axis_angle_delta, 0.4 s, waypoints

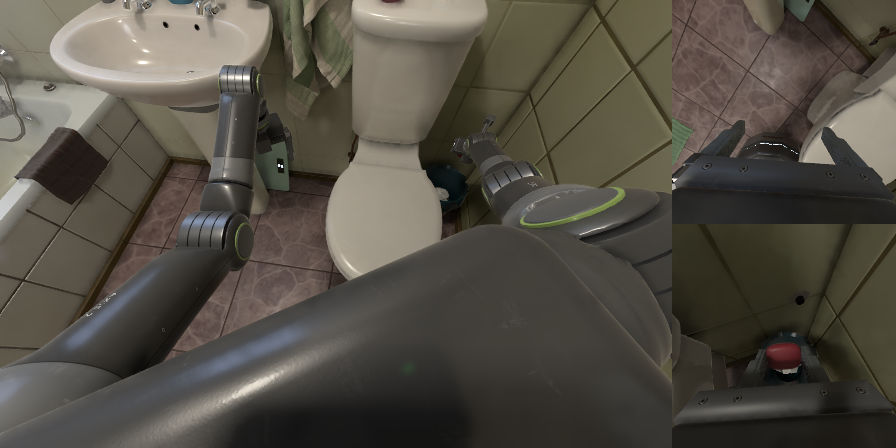R 536 -721 437, 44 -47 -76, -73 -68 0, 48. L 597 -51 627, 0 0 -100, 0 -100 0, 110. Camera 114 -29 1143, 43 -19 -88, -40 -92 0

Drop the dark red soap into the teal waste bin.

right position: -0.1 0.0 -8.2; gripper: 4.2
left position: 0.0 0.0 -8.3; rotation: -0.67 -0.72 -0.15 0.1
